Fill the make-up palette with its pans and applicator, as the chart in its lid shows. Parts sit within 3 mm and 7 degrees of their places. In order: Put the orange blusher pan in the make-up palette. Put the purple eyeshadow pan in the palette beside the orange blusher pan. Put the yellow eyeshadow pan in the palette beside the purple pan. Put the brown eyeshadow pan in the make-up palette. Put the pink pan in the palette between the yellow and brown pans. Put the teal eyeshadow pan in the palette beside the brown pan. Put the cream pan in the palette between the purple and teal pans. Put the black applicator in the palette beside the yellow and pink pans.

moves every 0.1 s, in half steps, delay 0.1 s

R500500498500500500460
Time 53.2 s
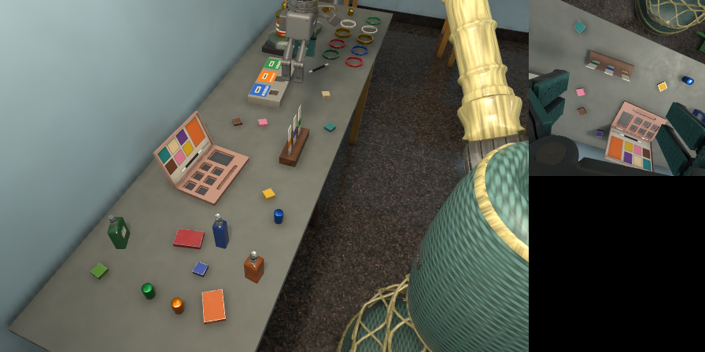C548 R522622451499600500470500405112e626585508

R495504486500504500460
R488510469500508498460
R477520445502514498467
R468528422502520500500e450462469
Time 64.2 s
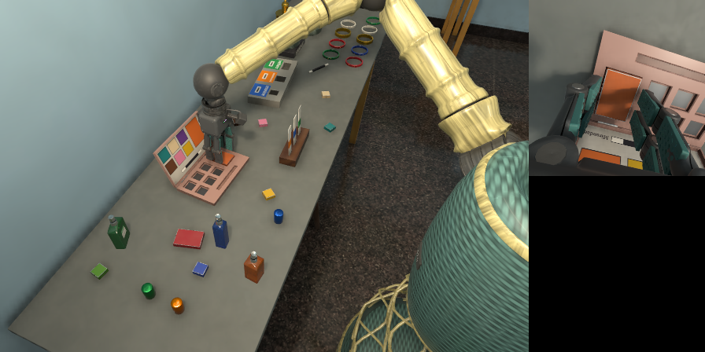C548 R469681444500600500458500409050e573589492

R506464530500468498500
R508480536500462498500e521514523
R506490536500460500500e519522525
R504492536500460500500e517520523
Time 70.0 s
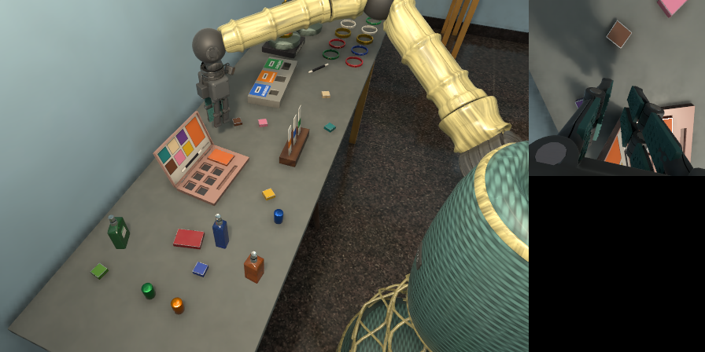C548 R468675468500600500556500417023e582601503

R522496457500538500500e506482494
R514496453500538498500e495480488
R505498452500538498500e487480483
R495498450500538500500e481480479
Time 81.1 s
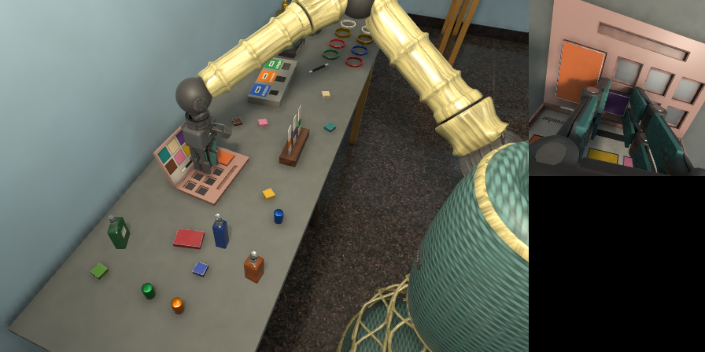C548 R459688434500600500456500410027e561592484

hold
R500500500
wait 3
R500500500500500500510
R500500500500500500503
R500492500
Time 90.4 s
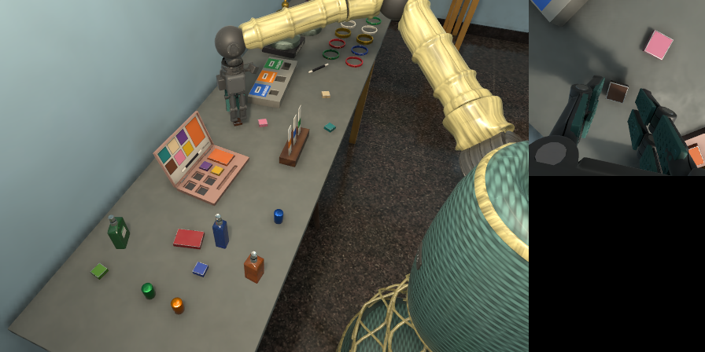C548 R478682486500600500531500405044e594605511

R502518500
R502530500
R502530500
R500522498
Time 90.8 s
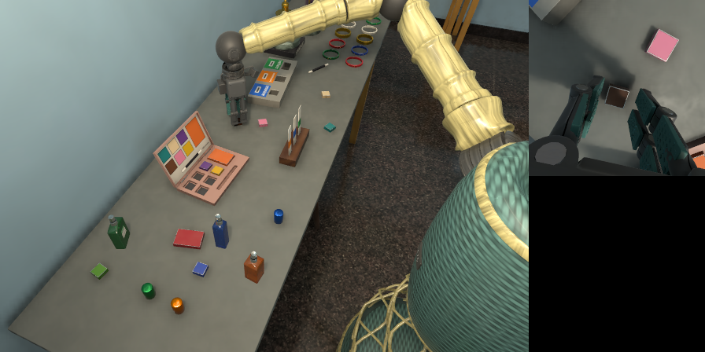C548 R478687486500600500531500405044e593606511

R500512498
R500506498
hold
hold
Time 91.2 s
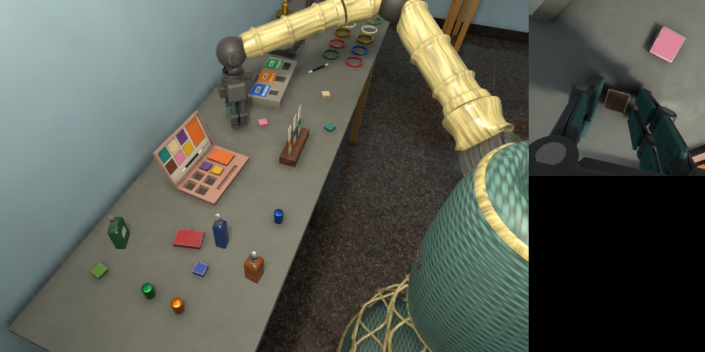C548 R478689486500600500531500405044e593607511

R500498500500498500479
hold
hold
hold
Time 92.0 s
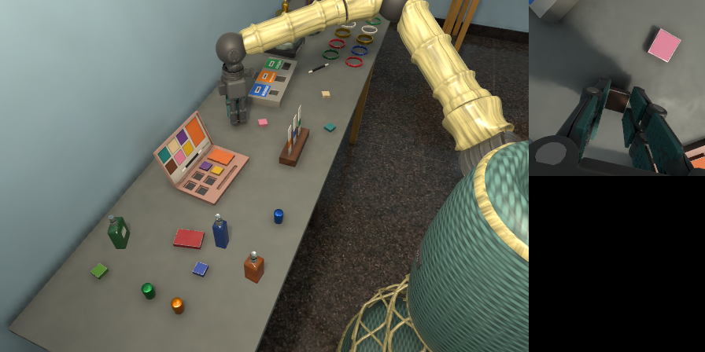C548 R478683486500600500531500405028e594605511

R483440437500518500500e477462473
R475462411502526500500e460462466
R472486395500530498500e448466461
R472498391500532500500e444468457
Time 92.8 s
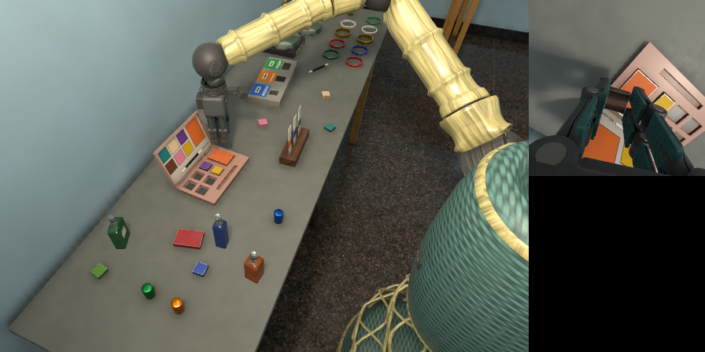C548 R467674445500600501489501401028e574591493

R472502391500532500500e443474441
R472504391500532500500e440476435
R472512395500530500500e445480437
R475522409498528502500e447488443
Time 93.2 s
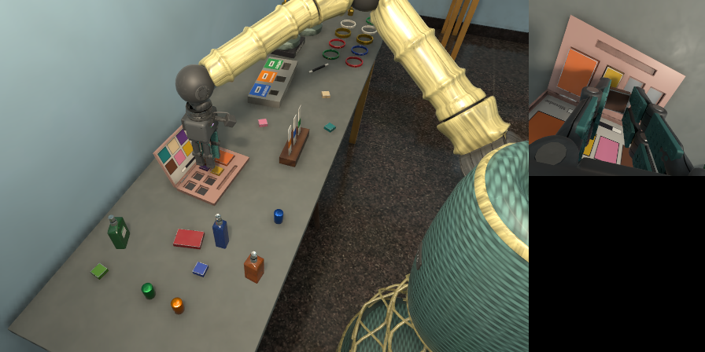C548 R462675424501600501468501405028e564586483

R480532429498522502500e456498456
R490538458498512500500e471508476
R495532484500504500500e486510493
hold
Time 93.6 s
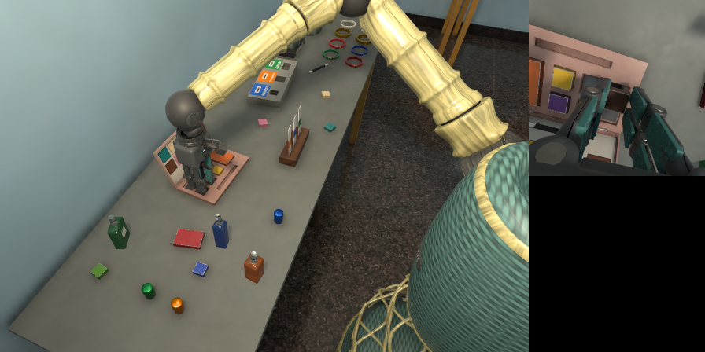C548 R458683412501600500456500410028e553586472

hold
hold
R500500500
R500502500
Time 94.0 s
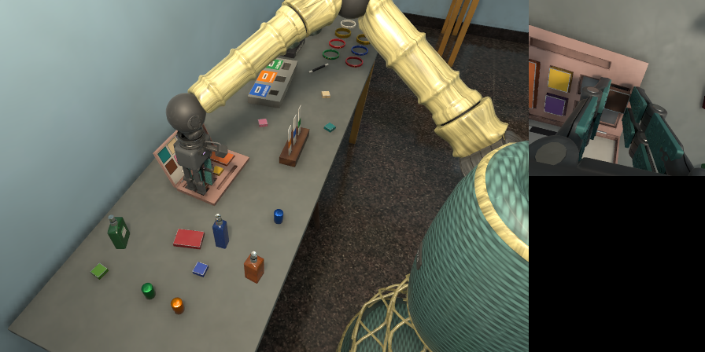C548 R458683412500600500456500410028e553586473

R500506500
R500508500
R500510500
R500510498
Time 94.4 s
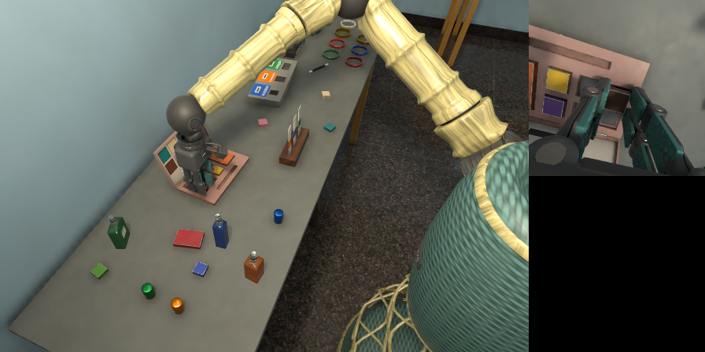C548 R458685412500600500456500410028e553587472

R500510498
R500510500
R500508500
R500506500
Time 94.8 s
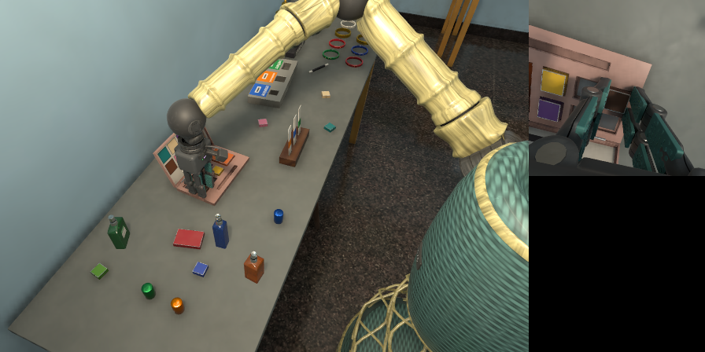C548 R458687412500600500456500410028e552587472

hold
hold
R500502500500500500510
R500502500500500500503
R500494500
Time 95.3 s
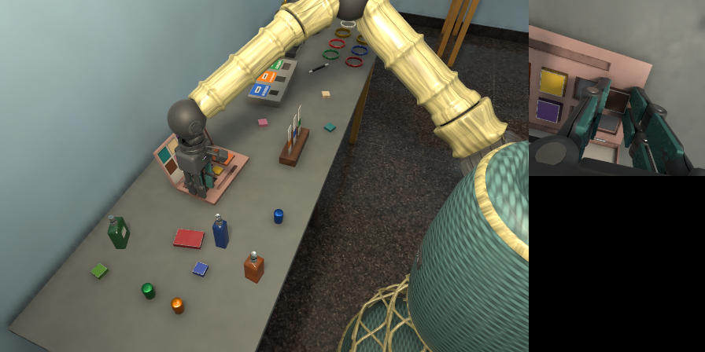C548 R458688412500600500456500410037e552588472

R500474498
R504454506500498500500e518486507
R515440527500494500500e535484524
R529446553500488500513e552488541
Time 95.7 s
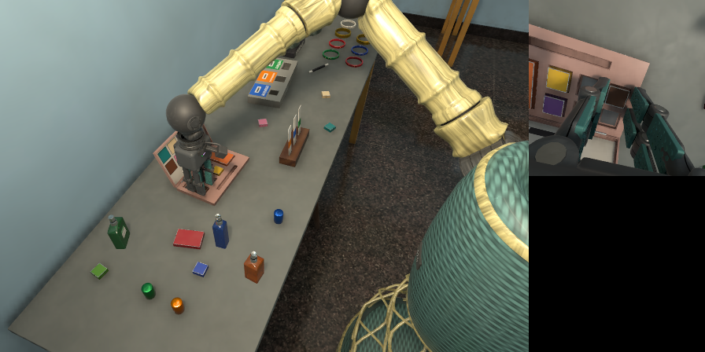C548 R459681413500600500457500410031e556585474

R542466574500482500500e563498557
R549488586500478500500e568510567
R551498591500478500500e570516566
R551500589500478498500e570520564
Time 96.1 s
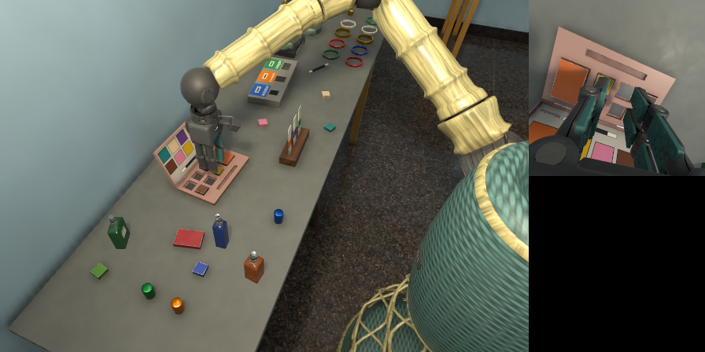C548 R468675429499600500470500405031e571586488

R553498589500478498500e571522560
R551498589500478498500e573524558
R551500591500476500500e573526554
R551500591502476500500e573528550
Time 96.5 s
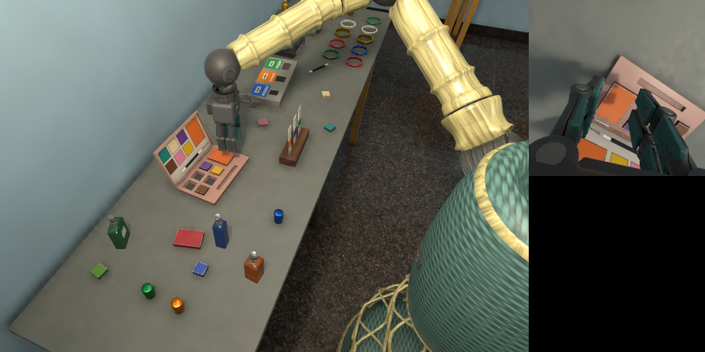C548 R479675449500600499486499401044e587591501

R551500589502478498500e573530546
R551498589502478498500e572532544
R551500589500478498500e574534542
R549506588500478500500e570536536
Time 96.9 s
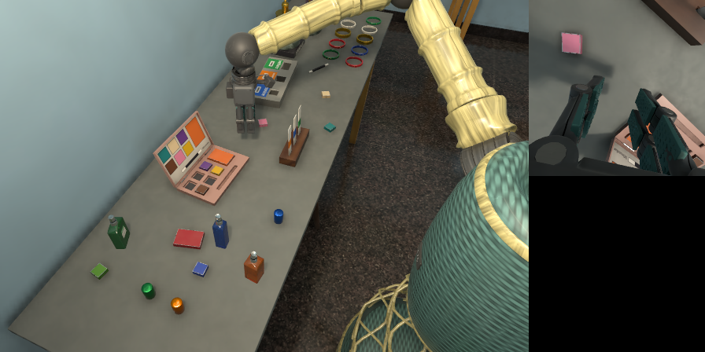C548 R490675468500600500503500400044e603599511

R544518578500480500500e560534529
R533524560502486500500e545532524
R520528533502492498500e521524515
R509526514
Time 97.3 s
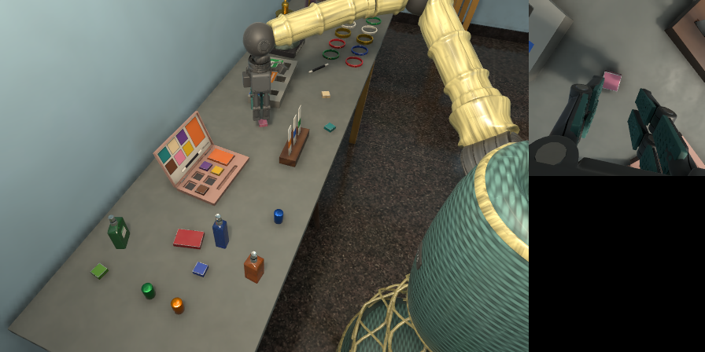C548 R499679484499600499516500401044e613606516

R502514502
hold
hold
hold
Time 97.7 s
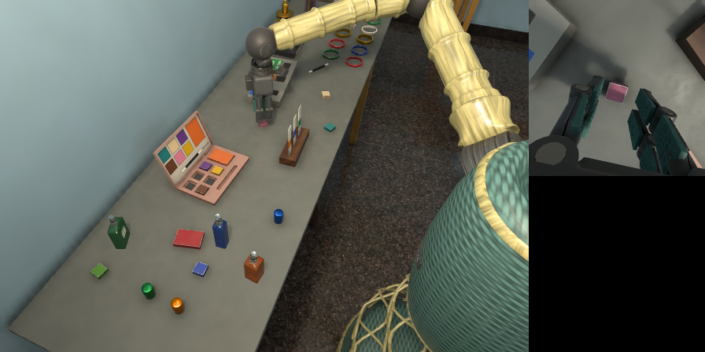C548 R499682485500600500517500401044e613606516

hold
hold
hold
R498498498
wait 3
R502514500500498500500
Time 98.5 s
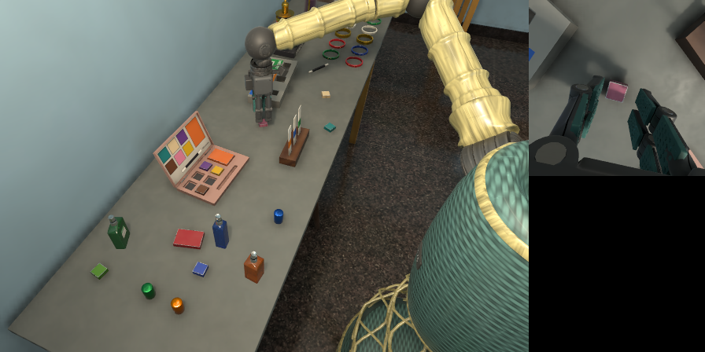C548 R499682485500600500517500401044e613606516

R504530500500496500500
R502534502
R500526500
R500516500
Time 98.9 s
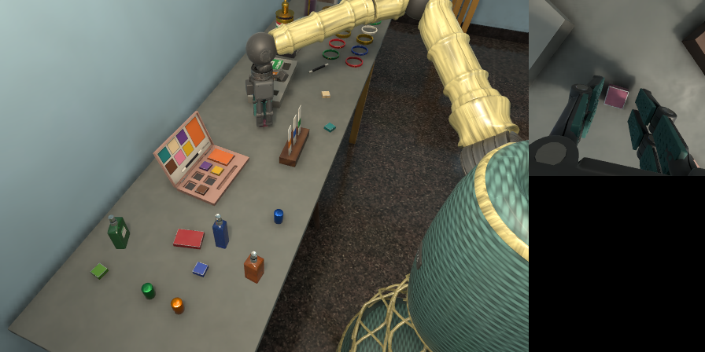C548 R499687485500600500518500402044e612608517

hold
hold
R500500498500500500479
hold
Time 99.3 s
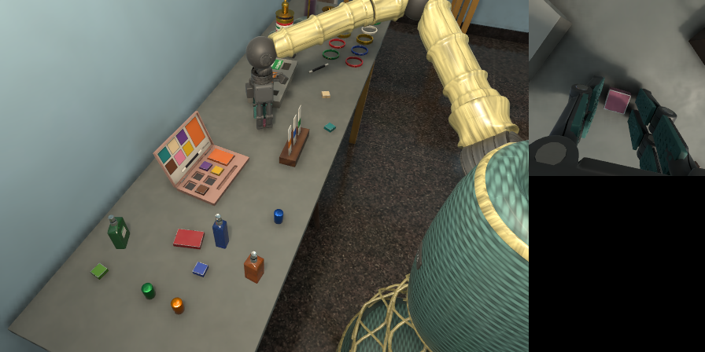C548 R499689485500600500518500402044e612608517

hold
hold
R500496498
R500476498
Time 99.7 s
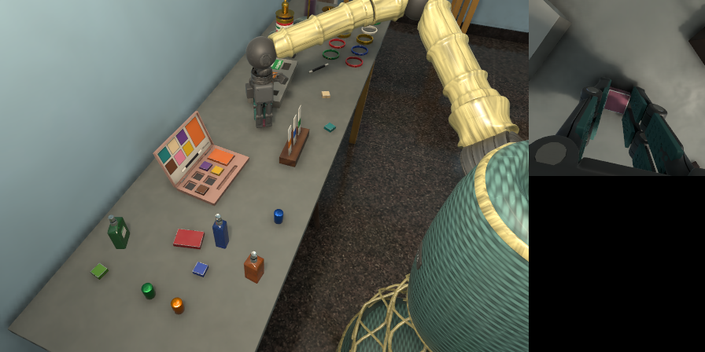C548 R499689485501600500518500402028e612608517

R498454496e506492498
R489438479500506500500
R476438455500512500500
R460454428502520500500
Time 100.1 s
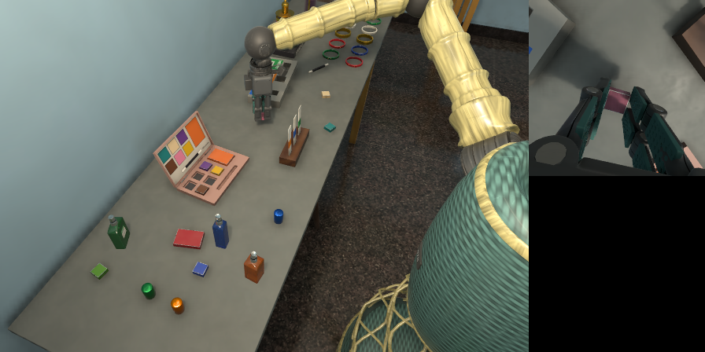C548 R497677480500600500514500401028e610603514

R451480412502524500500e430458464
R447496407500526500500e422466460
R445500405498528502500e422468456
R445500403500528502500e421468452
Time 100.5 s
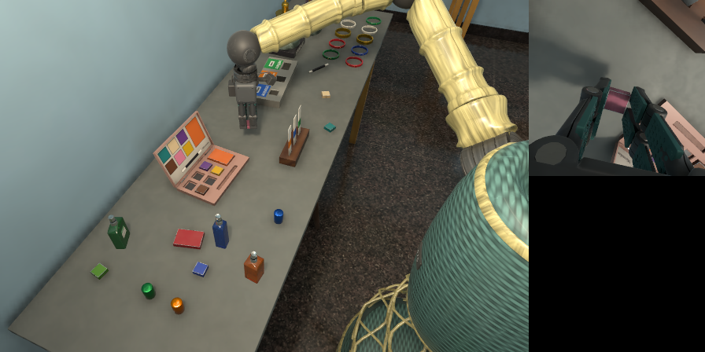C548 R486675461500600500495500400028e594594506

R445500403500528502500e421470448
R445500405500528500500e423472444
R445500405498528500500e423474440
R447502405498526502500e425476438
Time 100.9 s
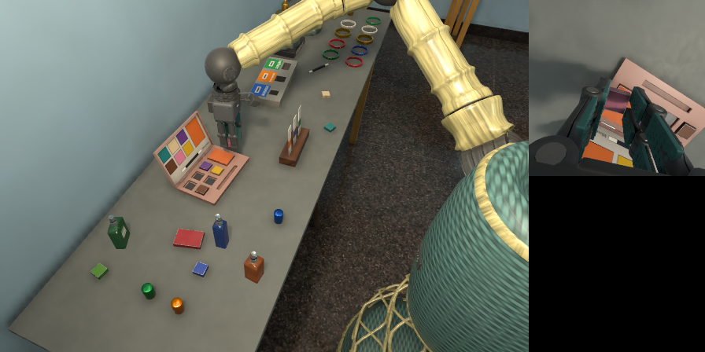C548 R474675441501600500474501403028e577588493

R449506407500526502500e429480438
R453518416500524502500e433490441
R460532430500520502500e441500451
R476536457498512502500
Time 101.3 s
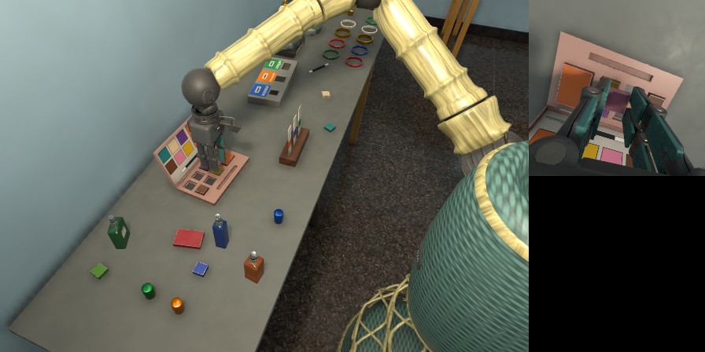C548 R464679422501600501458501409028e562585480

R491532484
R498520498
R500508500500500500500
hold
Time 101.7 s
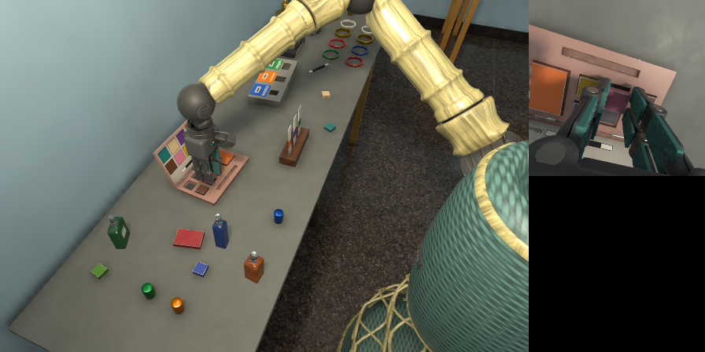C548 R463683420500600500456500410028e559587479

R500498500
hold
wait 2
R500500502
hold
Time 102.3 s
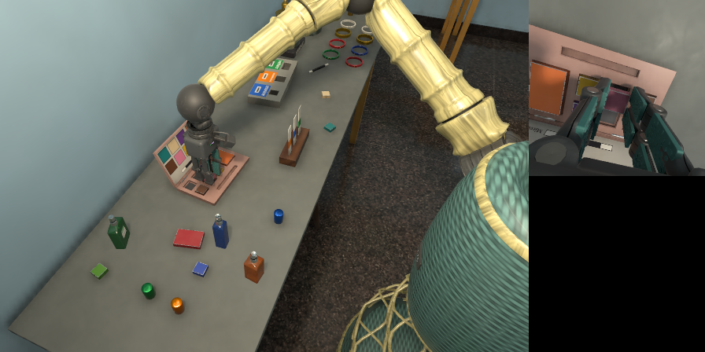C548 R463683420500600500456500410028e559587479

hold
hold
hold
R502504498
R502508498
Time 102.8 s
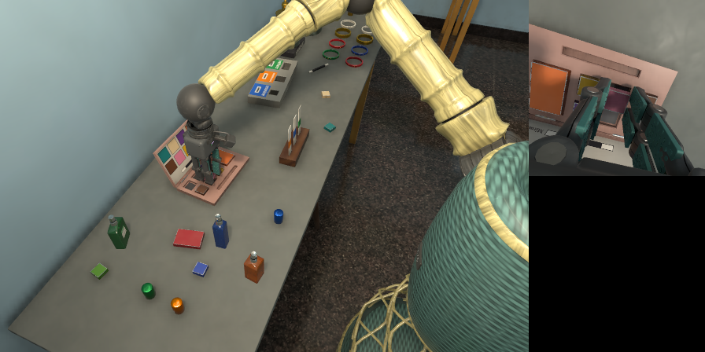C548 R463684421500600500456500410028e559587479

R502510498
R500510500
R500510500
R500508500
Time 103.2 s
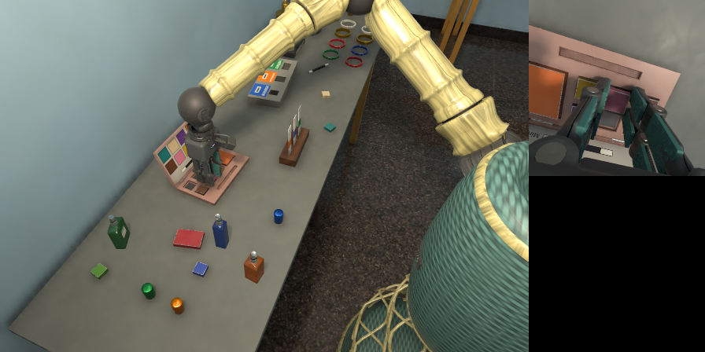C548 R463686421500600500456500410028e559587479

R502508498
R502508498
hold
hold
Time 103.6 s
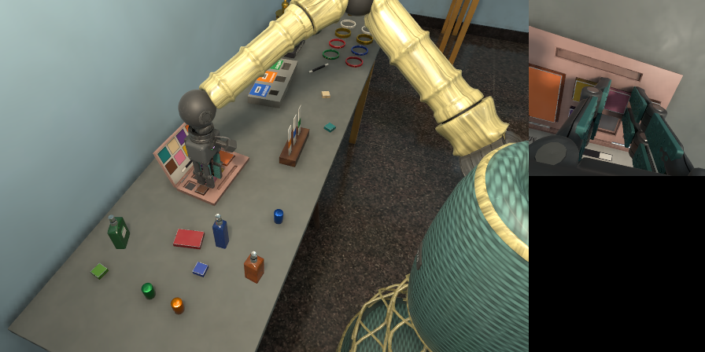C548 R463687420500600500456500410028e559587479

R500504500
hold
R500500500
hold
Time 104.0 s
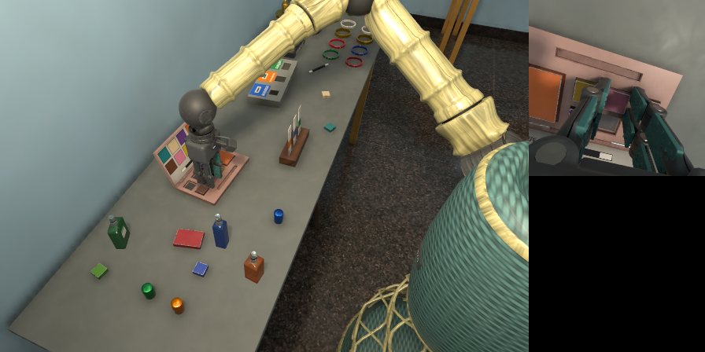C548 R463687420500600500456500410028e559587479

hold
hold
hold
R500500498500500500510
R500500498500500500503
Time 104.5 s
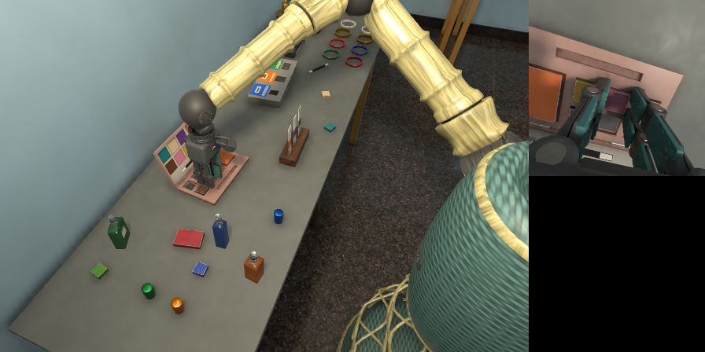C548 R463687420500600500456500410028e559587479

R500496500
R500488500
R500468500
R500448500e514482497
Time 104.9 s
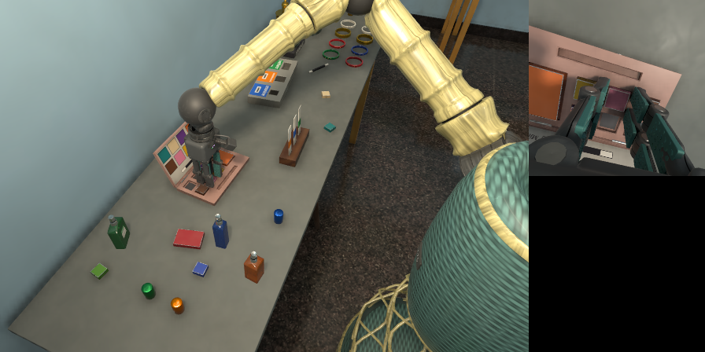C548 R463686420500600500456500410031e559587479

R500440500e516482499
R500452500e512484497
R498470500e506488498
R498486498e502496498
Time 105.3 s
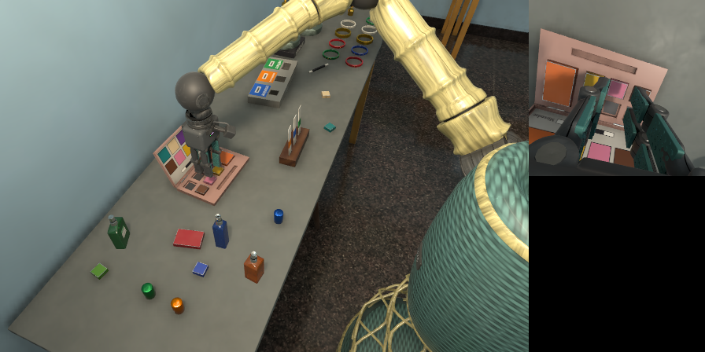C548 R463674421500600500456500410031e562582478

hold
hold
hold
hold
hold
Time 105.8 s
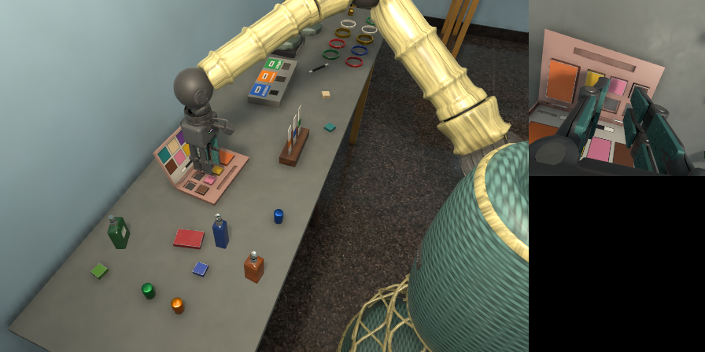C548 R463673420500600500456500410031e562582478

hold
R500500498
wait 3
B500500494
B500500482
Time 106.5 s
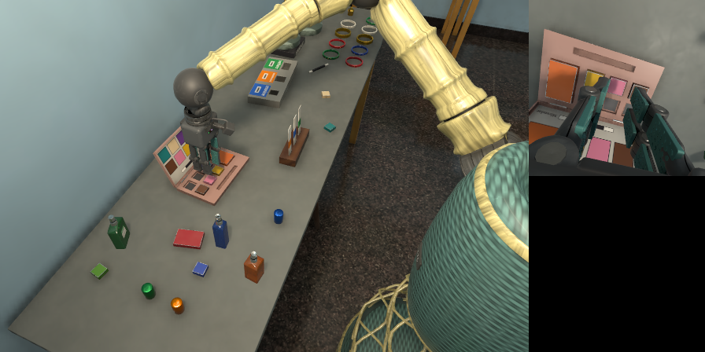C548 R463673421500600500455500411031e563582478

R502500502 B500500466
R504500504 B500500451
B500500439
R502498502 B500500432
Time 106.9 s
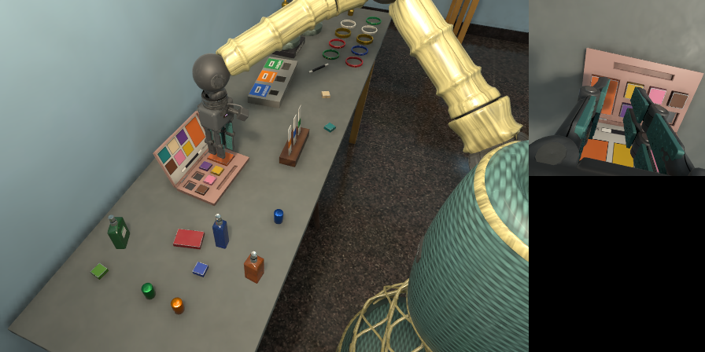C548 R476673444500600500444500417031e583582487

R502498500500502500500 B500500429
B500500431
B500500437
R498500498 B500500447
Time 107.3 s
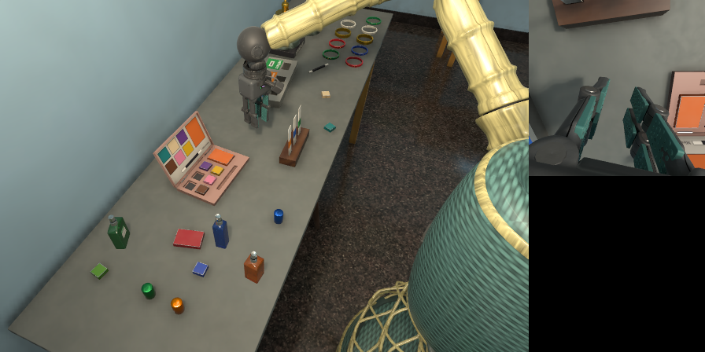C548 R501673474500600500428500431031e614582495

B500500461
B500500477
R496500496
hold
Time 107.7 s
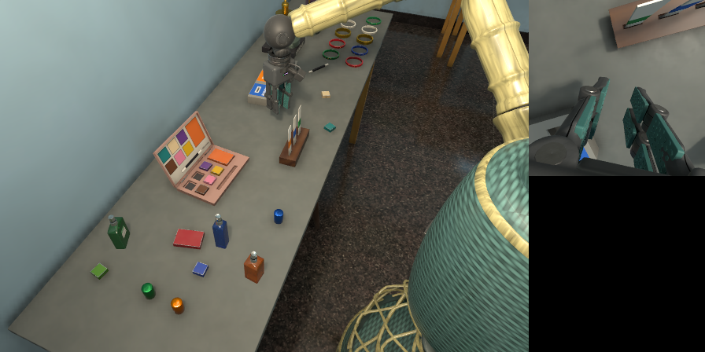C548 R512673484500600500422500437031e626582496

hold
R500500500500498500500
hold
hold
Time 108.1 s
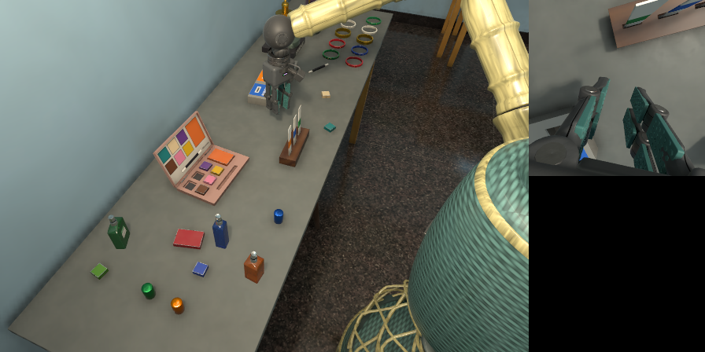C548 R511673484500600500423500436031e626582496

hold
hold
R517502509500500500513
R537502520500498500500
R564504529e563504521
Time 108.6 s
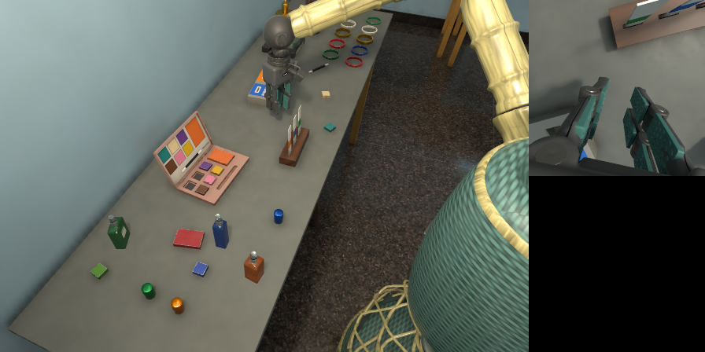C548 R513674485500600500423500436039e629582497

R582506530500498500500e583506524
R595506519500496500500e593504521
R598506503e595504515
R597506483500498500500e591502509
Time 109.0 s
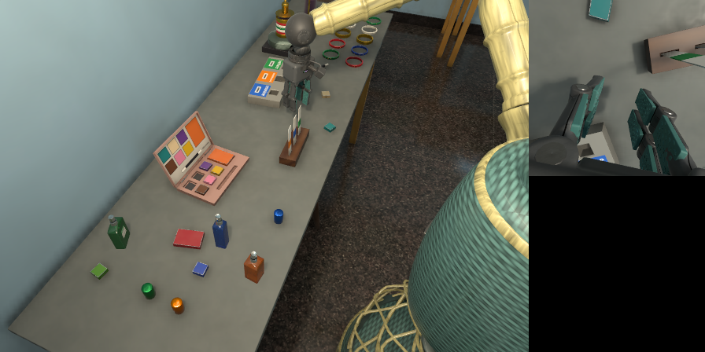C548 R529675490500600500425500434044e643583501

R592508467500496498500e582502506
R580512458e566502502
R564520457500498498500e548504501
R538524468
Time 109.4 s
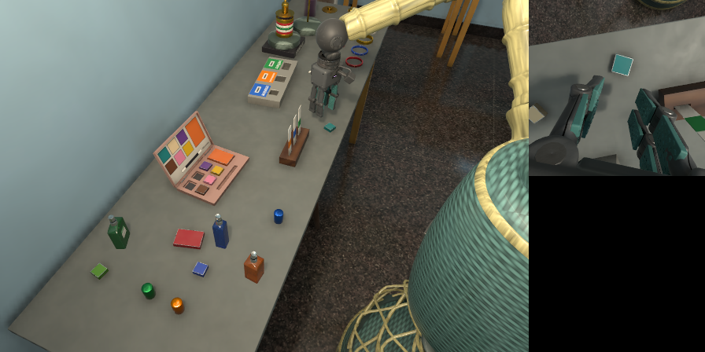C548 R550678483499600500426500433044e664584502

R519522481
R508516492
R502506496
hold
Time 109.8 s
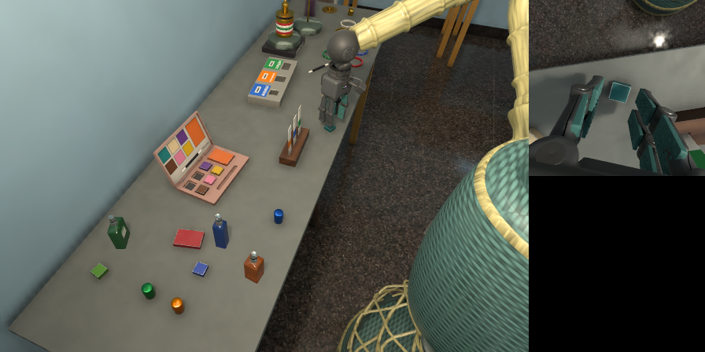C548 R554682480500600500426500432044e665584502

hold
R496514498500496500500
R496528496500494500500
R496532496
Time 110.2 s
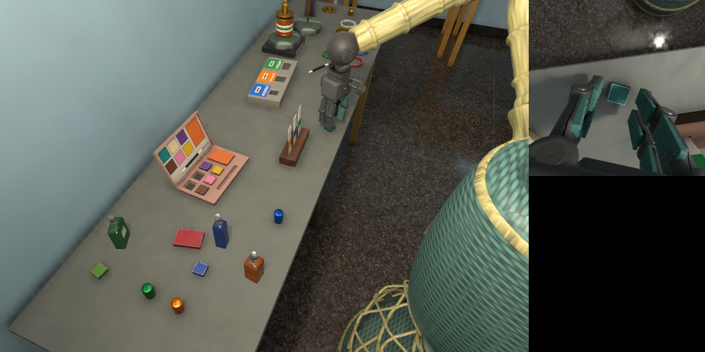C548 R553685479500600500428500431044e663585503

R498526496500498500500e490512509
R500516498
R500508500
hold
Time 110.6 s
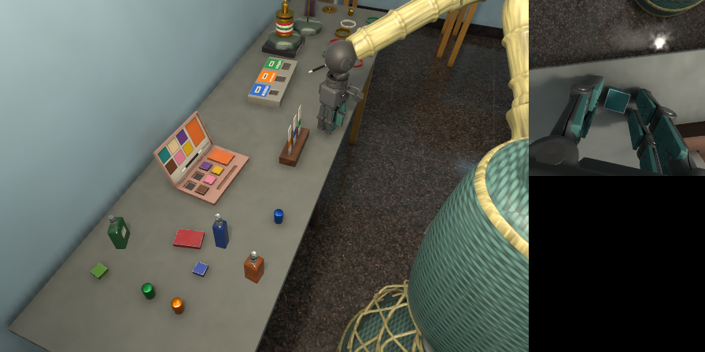C548 R553689479500600500428500430044e662587504

R500498498500500500479
hold
hold
hold
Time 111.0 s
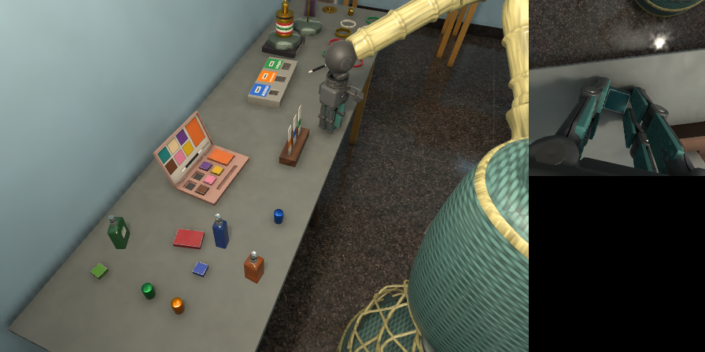C548 R553689479500600500428500430028e662587504

R500496500
R500476500
R498452498
R490424493e511476483
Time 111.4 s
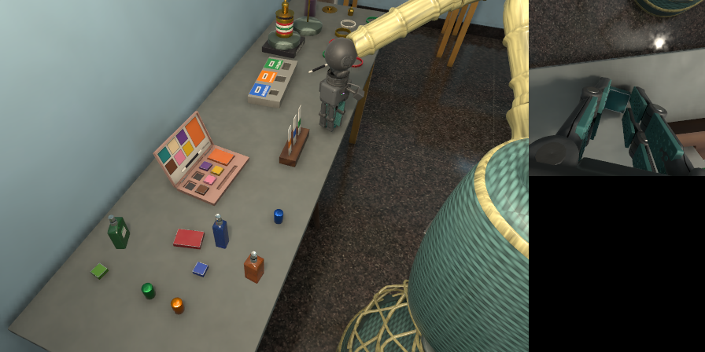C548 R553684479500600500429500430028e663585503

R479404485500498500500e501470480
R463400478500496500500e483462475
R448404471500496500500e462458472
R438418463500496498500e446460471
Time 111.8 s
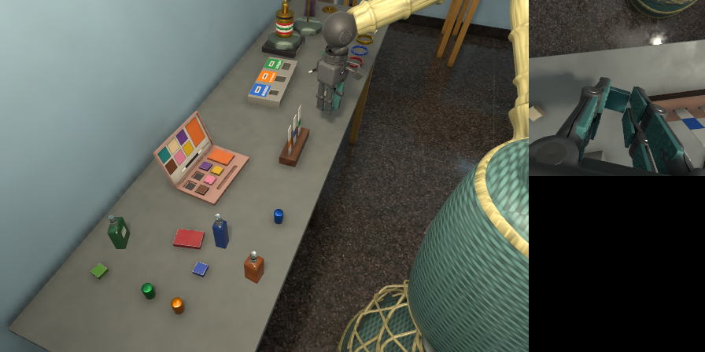C548 R546663475500600500430500429028e660577498

R430432458500494500500e434464471
R417458450500492500500e416472472
R409484445500492500500e402480471
R403500441500490500500e396488471
